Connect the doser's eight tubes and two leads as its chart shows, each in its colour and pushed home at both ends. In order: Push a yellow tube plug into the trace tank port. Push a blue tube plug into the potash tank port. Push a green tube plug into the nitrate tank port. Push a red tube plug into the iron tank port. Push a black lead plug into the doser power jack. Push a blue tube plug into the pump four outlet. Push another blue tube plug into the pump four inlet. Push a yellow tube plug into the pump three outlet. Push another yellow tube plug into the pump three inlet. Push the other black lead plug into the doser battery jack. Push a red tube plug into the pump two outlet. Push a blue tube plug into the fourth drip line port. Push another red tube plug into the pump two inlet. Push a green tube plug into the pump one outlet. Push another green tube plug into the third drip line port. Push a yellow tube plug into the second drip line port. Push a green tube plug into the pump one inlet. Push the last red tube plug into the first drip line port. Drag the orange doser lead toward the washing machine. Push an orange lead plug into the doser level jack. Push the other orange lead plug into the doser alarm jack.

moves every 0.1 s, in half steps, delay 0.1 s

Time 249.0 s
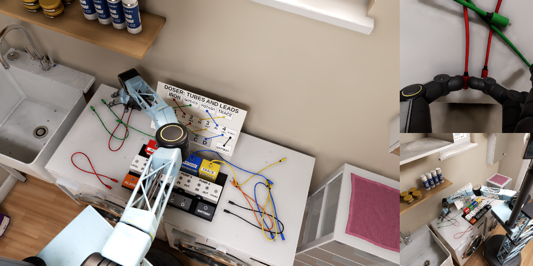C562 R424845476489599512403487522004t500484657i530615664m500512660r470615665e486745370

Rt500506497i500497502m500492496r500497502
hold
Ri500497502m500490495r500497502
R500494500t500507496i500498502r500497502
R500480500i500497502m500489494r500497502e509494496
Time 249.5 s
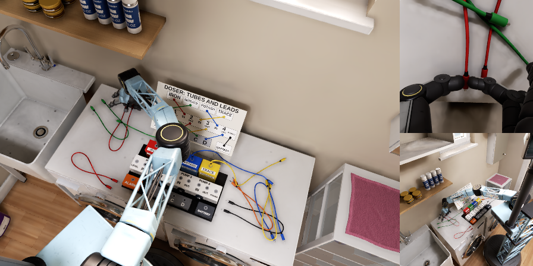C562 R424845476489599512403486522004t500485657i530612667m500512660r470612667e486745370

R499464497e515488497
R496450491t500509495i500497502m500487493r500497502
R487446482
R475446468500498500500i500497502m500486492r500497502
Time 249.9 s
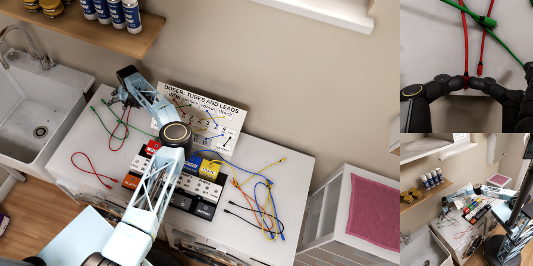C562 R424837475489599512403486522004t500485657i530609669m500512660r470609669e489742370

R463454455497490501500t500510494i500497502m500485492r500497502e526474494
R460458448497480498500i500497502m500484491r500497502e518480496
R458464444495472497500e510484499
R455464445495468497500t500511493i500497501m500482490r500497501
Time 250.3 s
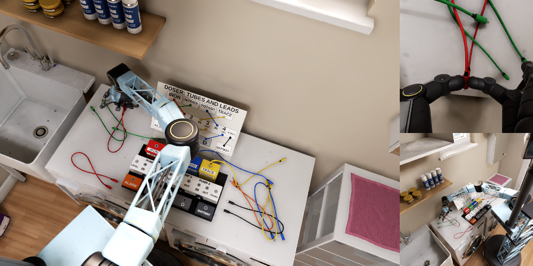C562 R416828465489599511402488512004t500485658i530606671m500512660r470606671e494736369

R457464446495466497500
R457460446497468498500t500512492i500497501m500481489r500497501e503478502
R457460446497468498500e501478503
R457456449495468497500t500513492i500498502m500480488r500497502e495476504
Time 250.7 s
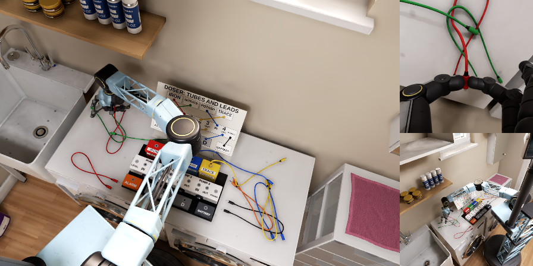C562 R407820453489599507401490489003t500485658i530602672m500512661r470602672e495731370

R459454450496468495500e492468507
R458454452497468496500t500514491i500497502m500479487r500497502e488468509
R459450454497468496500e486470508
R459450454496468495500t500515490m500478485r500497501e484470507
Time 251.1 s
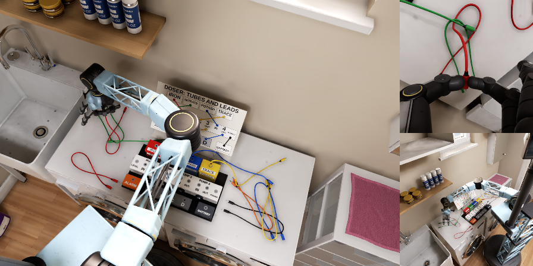C562 R398810443491600503406493467003t500485658i530600674m500512661r470599674e495724371

R458448456497468496500i500497501m500477485r500497501e484468507
R460446457497468496500e482466508
R464442457497468496500i500497501r500498501
R468438464497468496500e482464508
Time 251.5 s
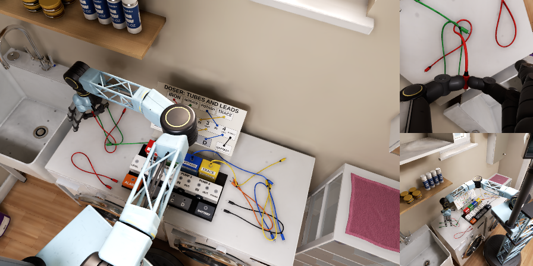C562 R390799433494600501416495445003t500485658i530597675m500512661r470596675e492718372

R470434467498468495500
R475428475500468496500e481458505
R482426479500468496500e487460502
R486424483499468497500e487464502
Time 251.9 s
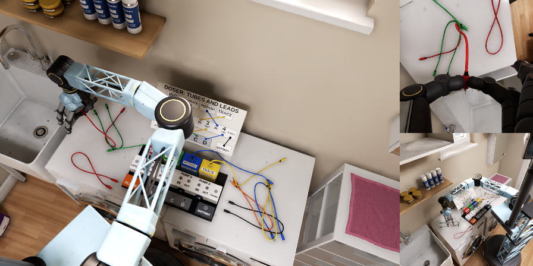C562 R384783426498600500434499425003t500485658i530595676m500512661r470595676e488707374

R488420489499468497500e486454501
R491422488499470497500e486458501
R492422489498470499500e492462498
R493422492498468499500e489464499
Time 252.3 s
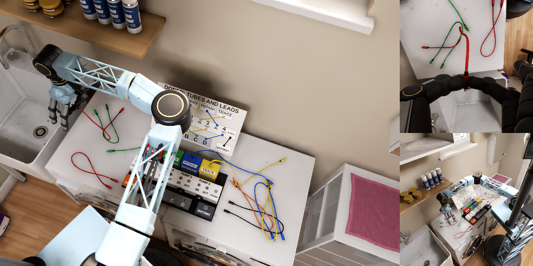C562 R382769424499600500450500413003t500485658i530595676m500512661r470595676e486700374

R493422492498468499500e490462497
R491422491500468500500e490462497
R493422492500468500500e490466497
R496420495500468500500e490468497
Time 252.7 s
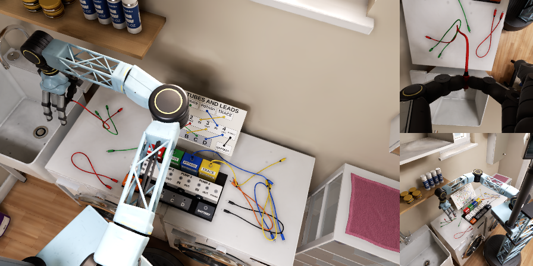C562 R380752422500600500472500404003t500485658i530595676m500512661r470595676e485693373

R496420495498470499500e489466496
R497420496498470499500e487462495
R499420497500468500500e489452491
R500420500500468500500e488432484
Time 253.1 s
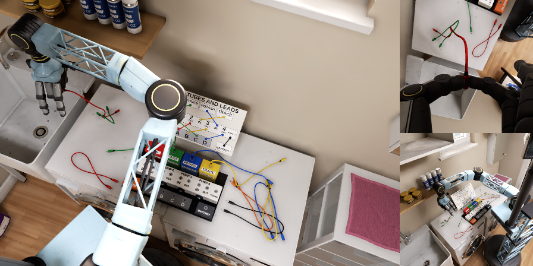C562 R379736421500600500495500400003t500485658i530595676m500512661r470595676e482685372

R498420499499468502500e486434483
R498420499499468502500e487436482
R500424500500472500500e484434480
R502428501500482500500e486440481
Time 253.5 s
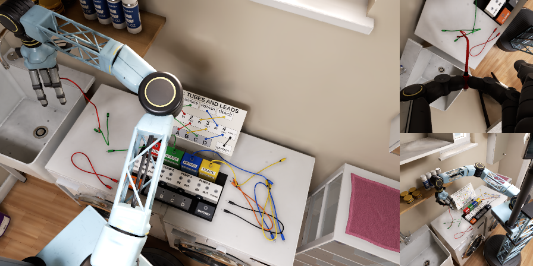C562 R379717421500600500521500402003t500485658i530595676m500512661r470595676e479668367

R500436500500492500500e485442478
R502450501e488444477
R503466499
R501482498
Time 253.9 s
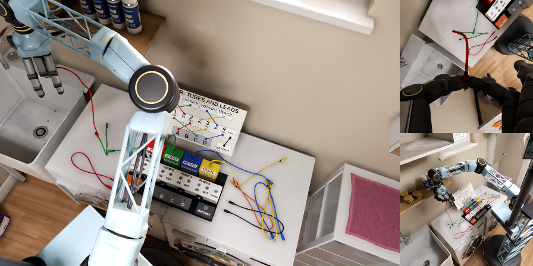C562 R379707421500600499525499403003t500485658i530595676m500512661r470595676e477660364

hold
hold
hold
hold
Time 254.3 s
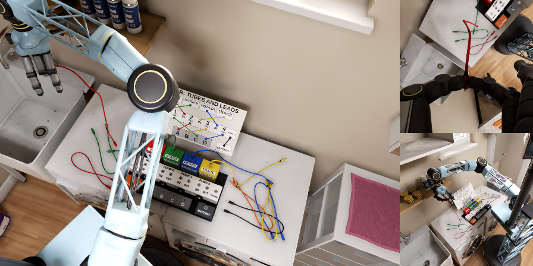C562 R379706421500600499525499403003t500485658i530595676m500512661r470595676e477658363

Rt500516489i500499501
hold
hold
hold
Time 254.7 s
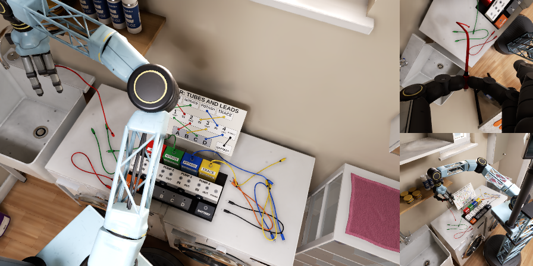C562 R379706421500600499524500403003t500485658i530595676m500512661r470595676e477658363

hold
hold
hold
hold
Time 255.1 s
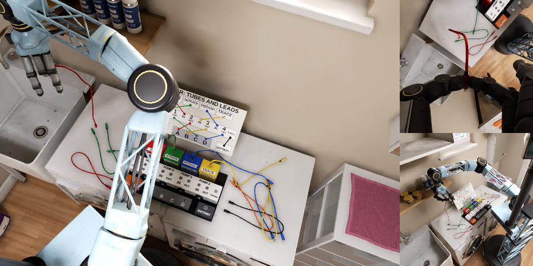C562 R379706421500600499524500403003t500485658i530595677m500512661r470595676e477658363

hold
hold
hold
hold
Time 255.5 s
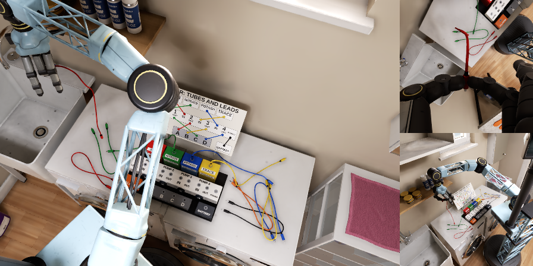C562 R379706421500600499524500403003t500485658i530595677m500512661r470595676e477658363

hold
hold
hold
hold
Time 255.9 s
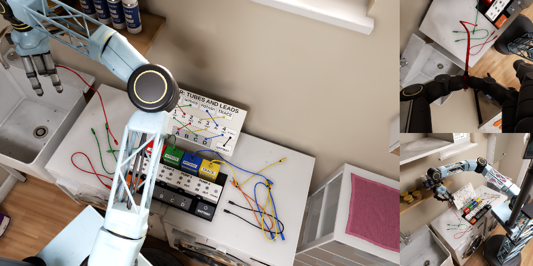C562 R379706421500600499524500403003t500485658i530595677m500512661r470595676e477658363

hold
hold
hold
hold
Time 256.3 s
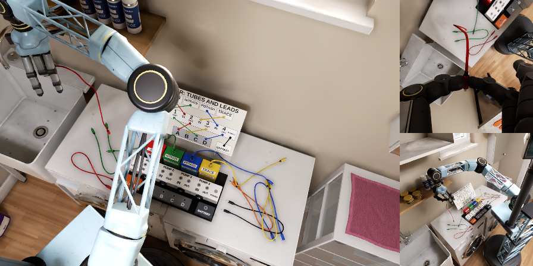C562 R379706421500600499524500403003t500485658i530595677m500512661r470595676e477658363

hold
hold
hold
hold
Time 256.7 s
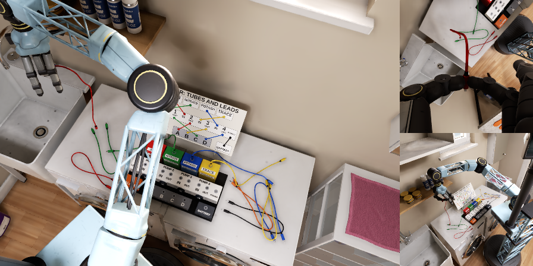C562 R379706421500600499524500403003t500485658i530595677m500512661r470595676e477658363

hold
hold
hold
hold
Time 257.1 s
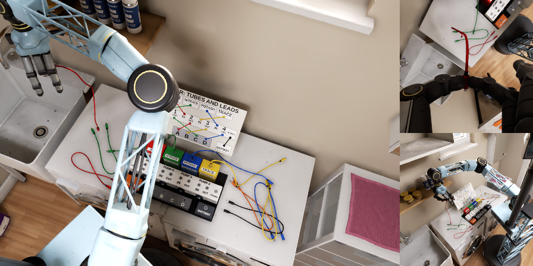C562 R379706421500600499524500403003t500485658i530595677m500512661r470595676e477658363

hold
hold
hold
hold
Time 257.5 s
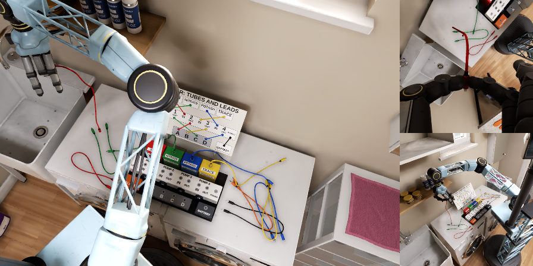C562 R379706421500600499524500403003t500485658i530595677m500512661r470595676e477658363

hold
hold
hold
hold
